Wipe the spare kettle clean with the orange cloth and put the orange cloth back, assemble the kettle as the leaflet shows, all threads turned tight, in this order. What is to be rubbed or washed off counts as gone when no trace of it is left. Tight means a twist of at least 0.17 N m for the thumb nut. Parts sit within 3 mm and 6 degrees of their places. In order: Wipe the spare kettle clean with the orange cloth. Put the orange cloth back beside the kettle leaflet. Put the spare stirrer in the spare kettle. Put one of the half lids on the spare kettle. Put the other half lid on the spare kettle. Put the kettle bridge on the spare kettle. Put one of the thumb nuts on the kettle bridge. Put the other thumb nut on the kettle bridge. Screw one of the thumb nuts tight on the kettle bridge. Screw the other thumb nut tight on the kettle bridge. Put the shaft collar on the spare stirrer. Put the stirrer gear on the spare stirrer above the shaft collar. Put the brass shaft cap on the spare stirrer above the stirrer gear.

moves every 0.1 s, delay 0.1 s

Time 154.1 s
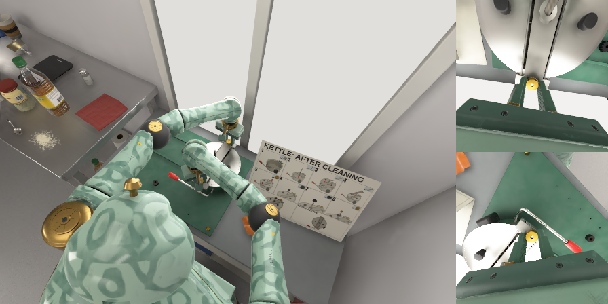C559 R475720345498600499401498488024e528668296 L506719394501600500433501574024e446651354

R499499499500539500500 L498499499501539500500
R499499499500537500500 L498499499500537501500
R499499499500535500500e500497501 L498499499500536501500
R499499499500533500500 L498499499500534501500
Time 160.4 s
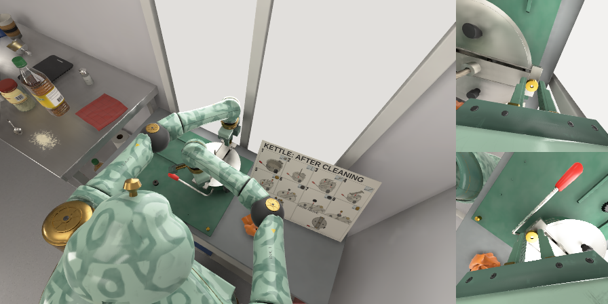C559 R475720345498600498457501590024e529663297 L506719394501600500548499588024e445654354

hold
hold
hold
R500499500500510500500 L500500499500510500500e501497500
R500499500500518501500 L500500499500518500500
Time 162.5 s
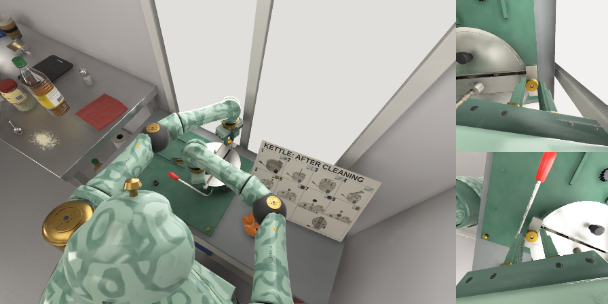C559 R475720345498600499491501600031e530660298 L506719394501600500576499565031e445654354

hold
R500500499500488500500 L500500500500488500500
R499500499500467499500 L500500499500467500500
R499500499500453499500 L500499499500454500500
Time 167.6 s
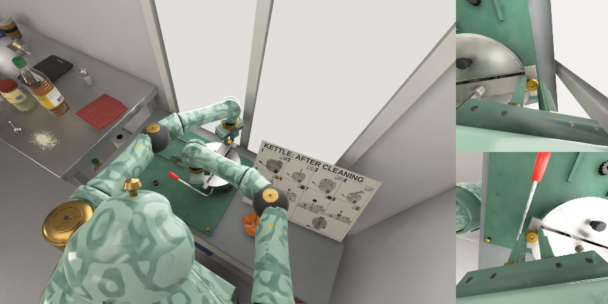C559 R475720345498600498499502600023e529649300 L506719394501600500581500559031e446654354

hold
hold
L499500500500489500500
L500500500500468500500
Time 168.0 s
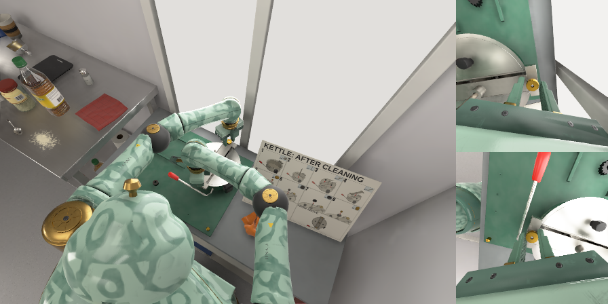C559 R475720345498600498499502600023e529649300 L506719394500600500577500564031e446654354

L500499500500454500500
L500499499500449499500
L500499499500449499500e499494502
L499499500500449500500
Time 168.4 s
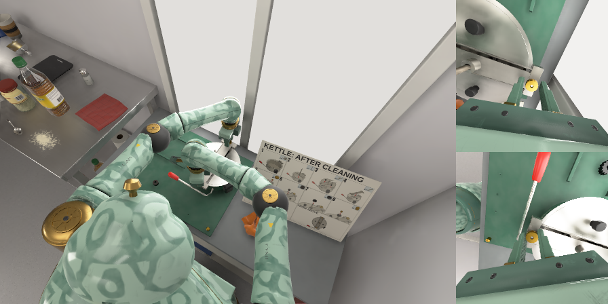C559 R475720345498600498499502600023e529649300 L506719394501600500522500598031e445653354

L500499500500449500500
L500500499500449500500
L500499499500461500500
L500499499500482500500
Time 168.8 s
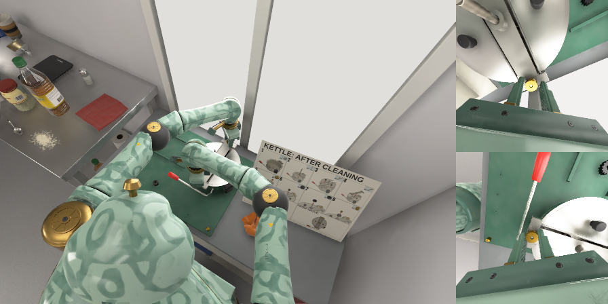C559 R475720345498600498499502600023e529649300 L506719394500600501449500586031e446651354

hold
L500499500500500499500
L500499500500500499481
hold
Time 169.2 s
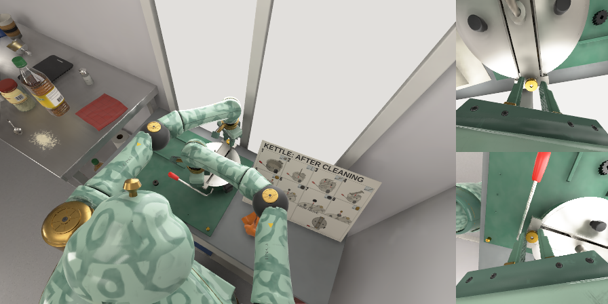C559 R475720345498600498499502600023e529649300 L506719394501600500441500581024e445651354

hold
hold
L499500500500504501500
L499500500500520501500
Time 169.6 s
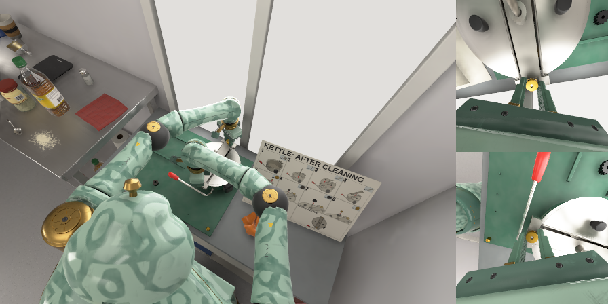C559 R475720345498600498499502600023e529649300 L506719394501600500443500582023e446651354

L499500500500537500500e500500500
L499500500500543500500
L500499500501542500500
L500499500501540500500
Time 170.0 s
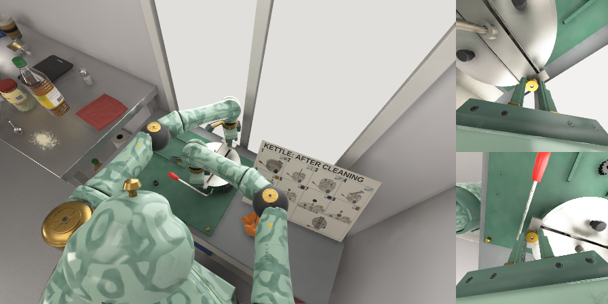C559 R475720345498600498499502600023e529649300 L506719394501600500506500600024e446652354

L499500500501538501500
L500500500500533500500
L500500499500529500500
L500500499501525500500
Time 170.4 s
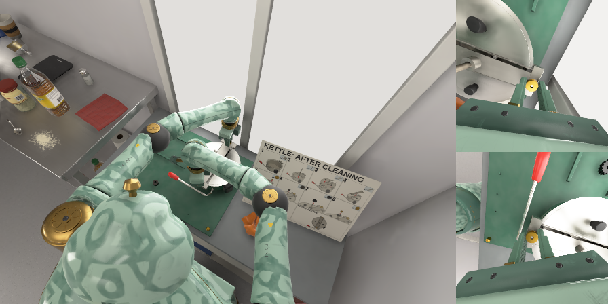C559 R475720345498600498499502600023e529649300 L506719394500600500547500588024e445654354

L500499499500520500500
L500499499500512500500
L500500498500504500500
hold
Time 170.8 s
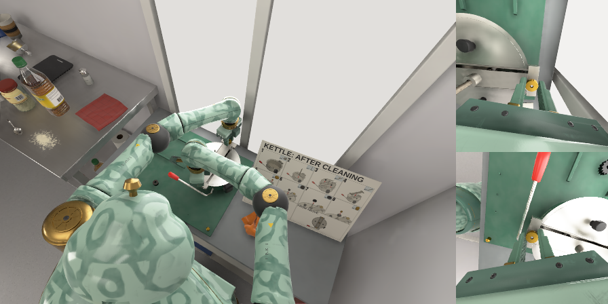C559 R475720345498600498499502600023e529649300 L506719394501600500563499577024e445655354

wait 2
L500500499500509500500
L500500499500518500500
L500500499500513500500
hold
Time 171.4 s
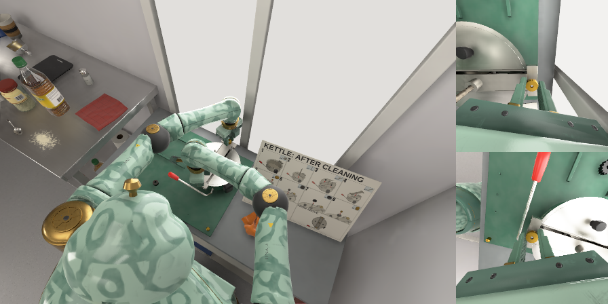C559 R475720345498600498499502600023e529649300 L506719394501600500575499566023e445655354

hold
hold
hold
L499499499500510500500e500497501
L499499499500518500500
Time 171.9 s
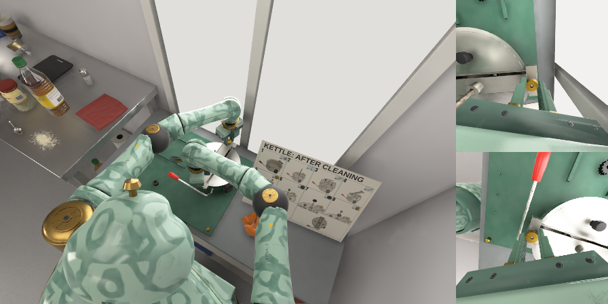C559 R475720345498600498499502600023e529649300 L506719394501600500579499561023e445655354

L499499499500514500500
hold
hold
hold
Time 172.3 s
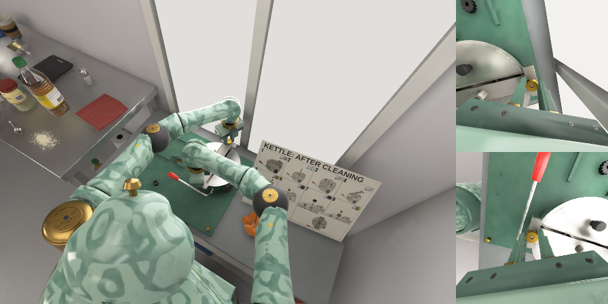C559 R475720345498600498499502600023e529649300 L506719394501600500586499552024e445655354

hold
R500498500501500500510 L500499498500501500510
R500498500501500500508 L500499498500500500507
R500499499 L499499499
hold
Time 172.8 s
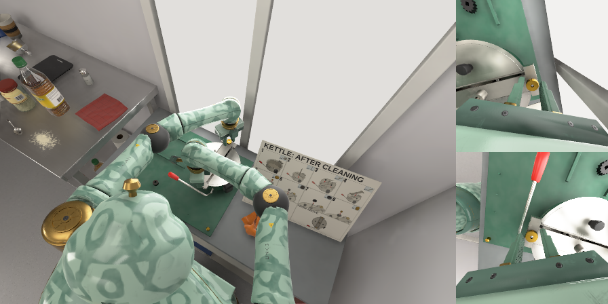C559 R475719345498600499499501600033e530649300 L506719394501600501586499552031e445655354

R499500499500490500500 L500500500500489500500
R499500499500472500500 L500499499500470500500
R500500499500459500500 L500499499499456500500
R500500499500455499500 L500499500499452500500
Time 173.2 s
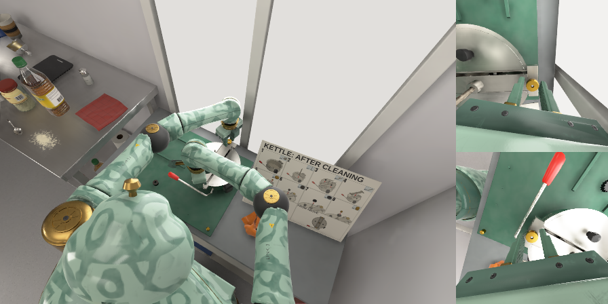C559 R475720345498600499463500593031e530651299 L506719394501600500559500581031e445654354

R500499499500455500500 L500499500500452500500e501494501
R500500500500455500500 L500499499500451500500
R500500500500465500500 L500499499500463500500
R500500499500483500500 L501499498500483500500
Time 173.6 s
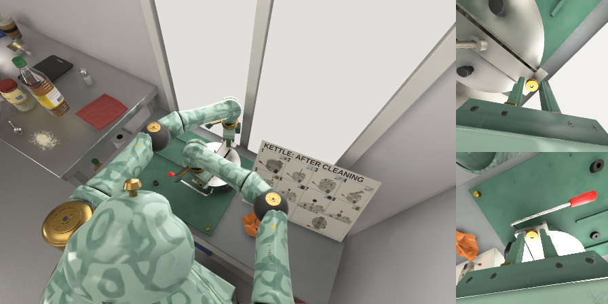C559 R475720345498600498415499552031e530655299 L506719394500600500495500600031e446652354

L501500498
R500499499 L501500499500500500500
R500499499
L500499499
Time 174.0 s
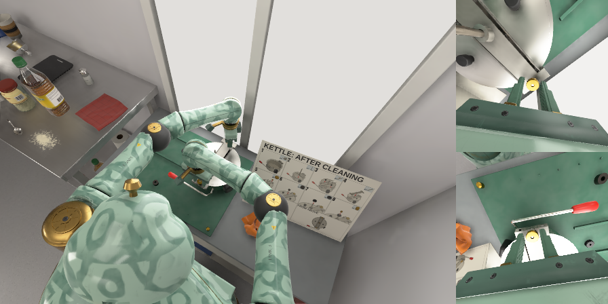C559 R475720345498600499413499549031e531656299 L506719393500600500491500600031e446652354

R500499499500500500481 L500499499500500500482
hold
hold
hold
R500500500500507499500 L500499498500507500500
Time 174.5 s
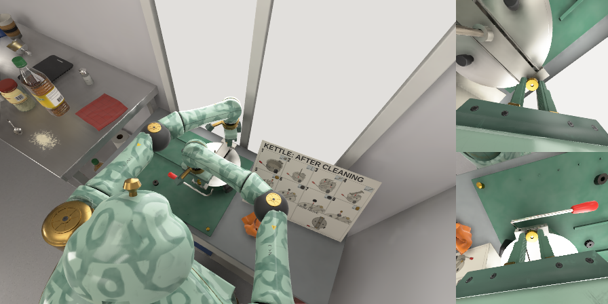C559 R475720345498600498413499549023e531656299 L506719394500600500491500600023e446652354

R500500500500519500500 L500499498500518500500
R500500499500524500500 L500499499500524500500
R500499499500522500500 L500499499500522500500
R500499499500515500500 L500499499500515500500
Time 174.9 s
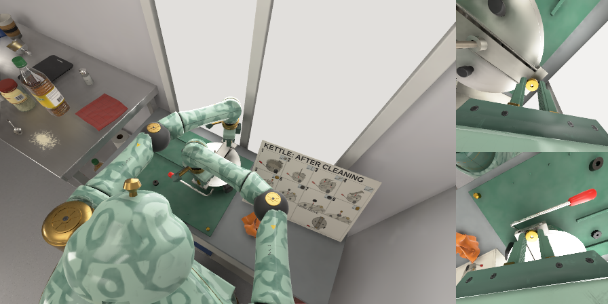C559 R475720345498600498429500570024e530654299 L506719394500600500516500599024e446653354

L500499499500507500500
hold
hold
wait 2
R500499499500509500500 L500499499500509500500
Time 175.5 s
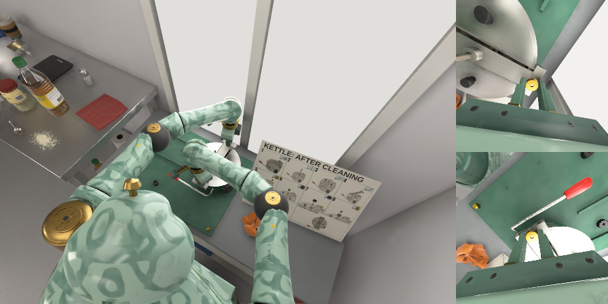C559 R475720345498600498436500576023e531653299 L506719394500600500526500597023e446653354

R500499499500516500500 L500499499500516500500
R500499499500511500500 L500499499500512500500
hold
R500499499500502500500
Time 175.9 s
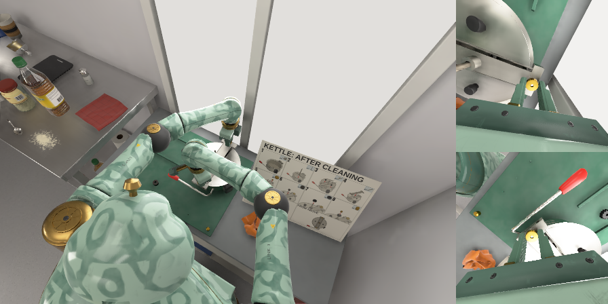C559 R475720345498600498447500585023e530652299 L506719394500600500540500592023e446654354

hold
hold
R500499499500501500510
R500499499500500500509
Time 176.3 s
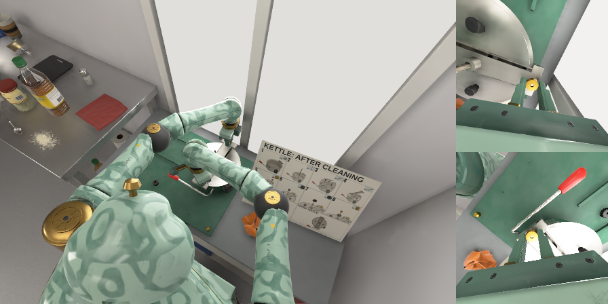C559 R475720345498600498448500585033e530652299 L506719394500600500540500592023e446654354

hold
hold
R500499500 L500499499500501500510
R500492499 L500499499500501500509
R501485498 L500498499
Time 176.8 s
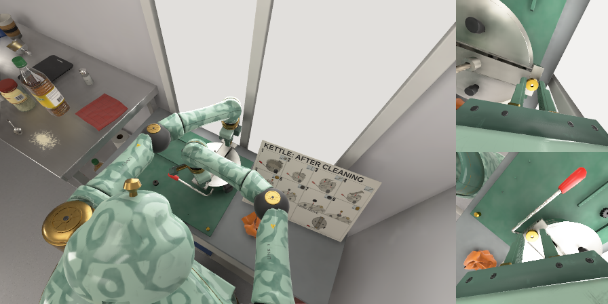C559 R475719345498600498448500585032e531651299 L506719393500600500541500591033e446654354

R508482497 L499491499
R517483494500500500512 L498484499e493488503
R527483490 L491482495
R537484486 L481484490500499500512
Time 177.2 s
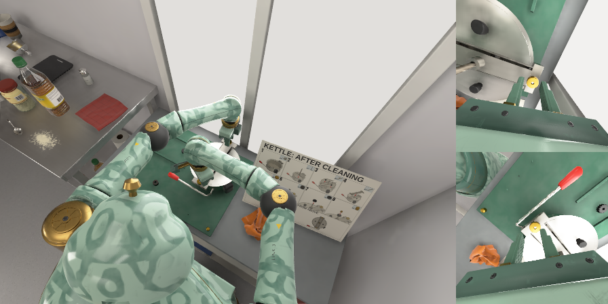C559 R481712343498600499448500585044e539646298 L506714393500600500541500591032e442650356

R543486484 L469488485
R547489483 L459492479500499500500
R549493483 L454496475499498500500
R550497482500500499500 L451500474499497501500
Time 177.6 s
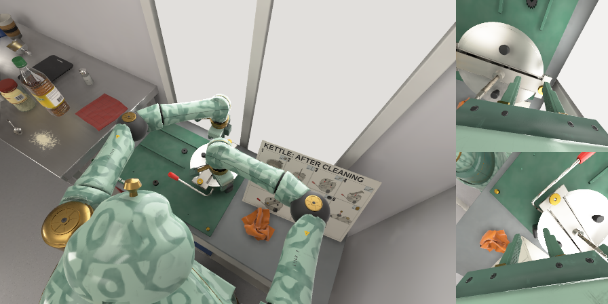C559 R503706335497600499448499585044e559642289 L488710384501600501539499592044e419647361

R550500482 L450503474499497501500
R550502482e537504470 L450506473498497501500
R550503481e534507469 L451510474498497501500
R551503481e532505467 L451512474499497501500
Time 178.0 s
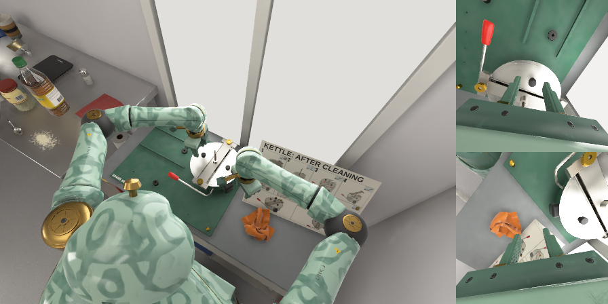C559 R524706327498600500448499585044e576643276 L466712374500600500535499594044e396646359

R549503482e527504468 L451515475499497501500
R546501483499501499500e523503468 L452518476499497500500
R538500486 L452520478499497500500
R530500489 L453523478499497501500
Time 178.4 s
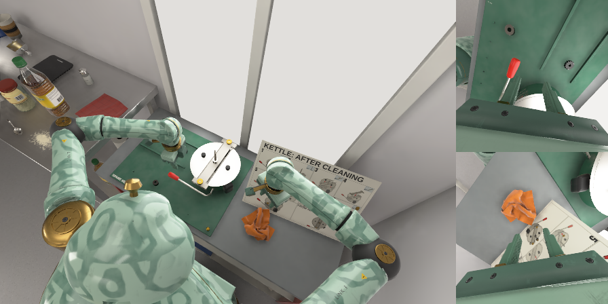C559 R542707320498600499449499586044e587644261 L448719365501600500531500595044e375649350

R521500492 L457525480
R514499495 L461526483499498501500
R507499497 L470525488
L480523492
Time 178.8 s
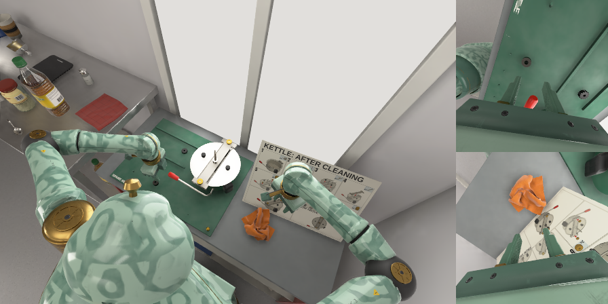C559 R550707317498600499449500586044e589645256 L430730357500600499528501596044e362651341

L490518495
R500500500 L496512498
L499506499
hold
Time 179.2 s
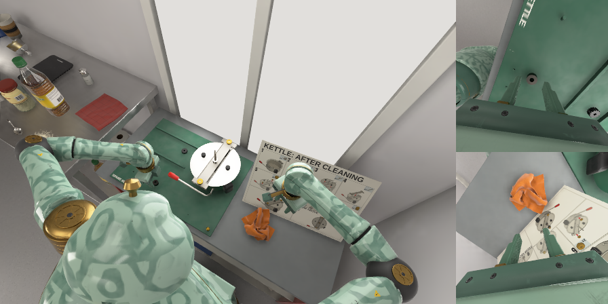C559 R551707317498600499449500586044e589644256 L426737355499600499528501596044e361653340

L500500500
hold
hold
L500505500
L500511499501500500500
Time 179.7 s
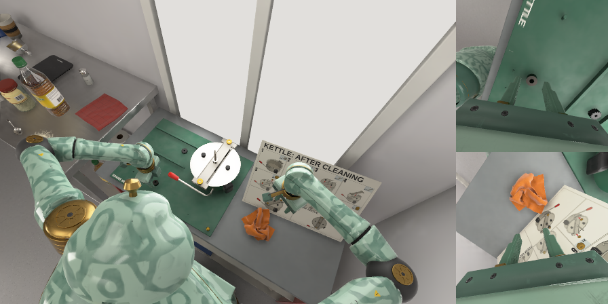C559 R551707317498600499449500586044e589644257 L426739356500600499528501596044e362653340

L500511499
L500508500
L500505500
L500503499
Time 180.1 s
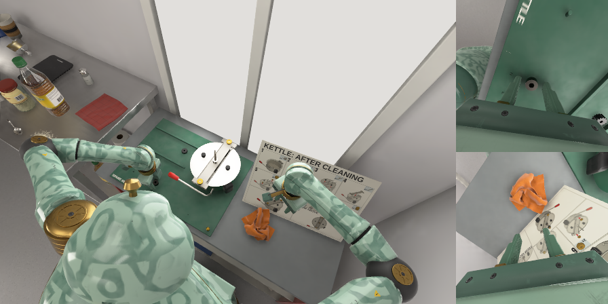C559 R551707317498600499449500586044e589645257 L426743355499600500528501596044e363654341

hold
L500500500
L500500500500500500460
L500499500500500500460
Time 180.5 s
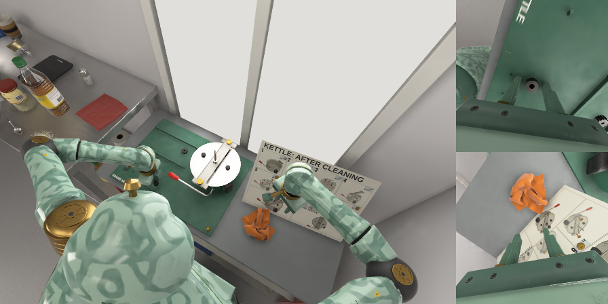C559 R551707317498600499449500586044e589644257 L426743355499600499528501596027e363655341

L500499500500500500460
L500499500500500500490
L500500500500500500490
L500500500500500500490
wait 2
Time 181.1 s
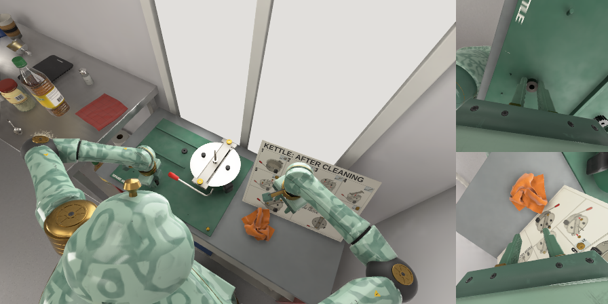C559 R551707317498600499449500586044e589644257 L426743355499600499528501596021e363655341

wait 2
L500491499
L501482499
L505473500
L511466502e501488503
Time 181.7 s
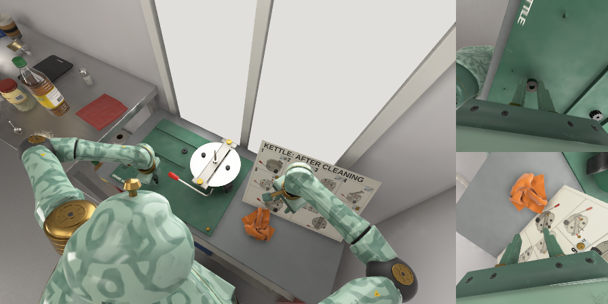C559 R550707317498600499449500586044e589645257 L427736355500600500528500596021e362653340

L521462504
L530461506500500500500
L536463507
L540465508
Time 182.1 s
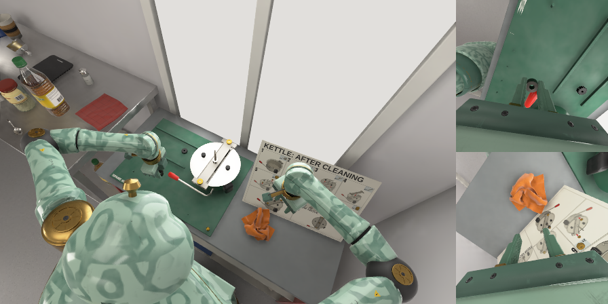C559 R551707317498600499449500586044e589644257 L439719358500600500528500596021e369648347

L541467509
L541468509
L541467509
L540466508e537479515
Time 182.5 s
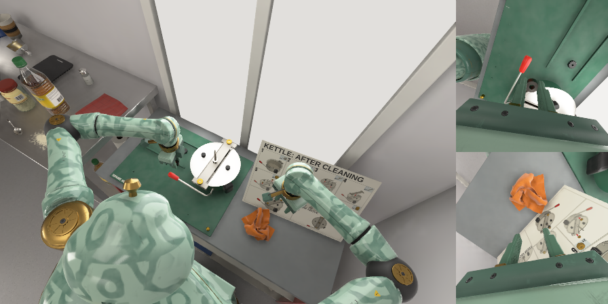C559 R551707317498600499449500586044e589644257 L457705362499600500528501596021e385643356

L540465508
L540466508500499499500
L541469508
L542474509
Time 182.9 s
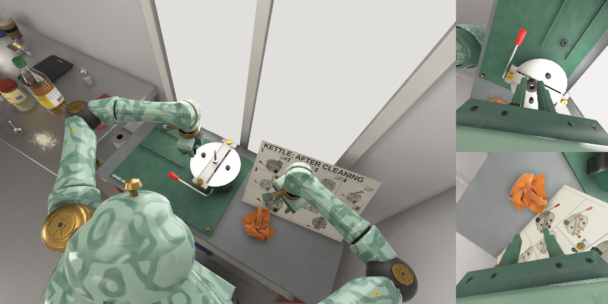C559 R551707317499600499449500586044e589645257 L475690365500600499527501596021e403633360

L541485509
L537495508
L527504506
L517509504
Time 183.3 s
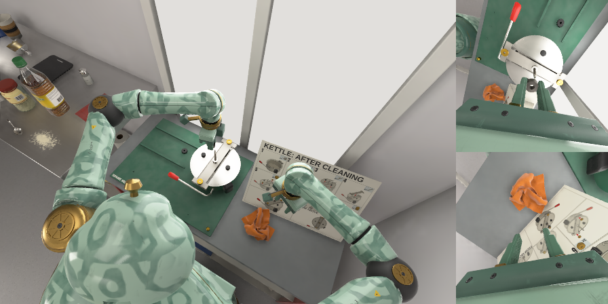C559 R551707317498600499449500586044e589645257 L492687369499600499527501596021e419631360

L507509502
L502507500
L499504499
L499501499
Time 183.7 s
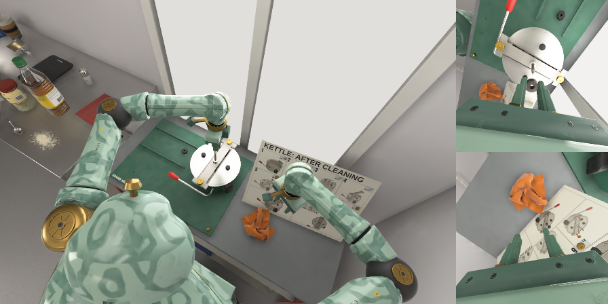C559 R551707317498600499449500586044e589645257 L494690369500600500527500596021e421633360

hold
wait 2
L497506501
L494512502
L494513502
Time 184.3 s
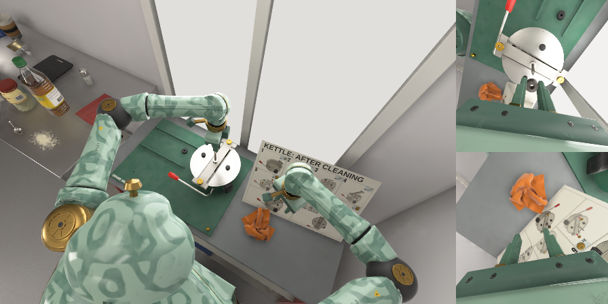C559 R551707317498600499449500586044e589645257 L493692369500600499527500596021e420635361

L496511501
L498509500
L499509499
L500511499
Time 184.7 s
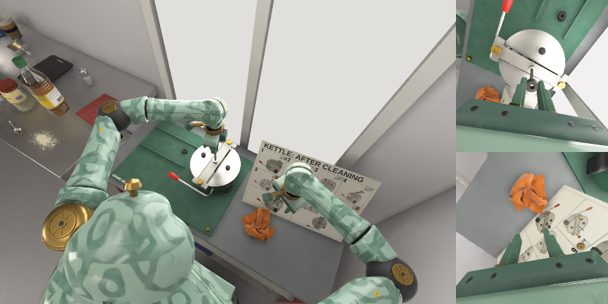C559 R551707317498600499449500586044e589645257 L491698370500600499527501596021e419638361

L500513500
L500514500
L500512500
L499507499
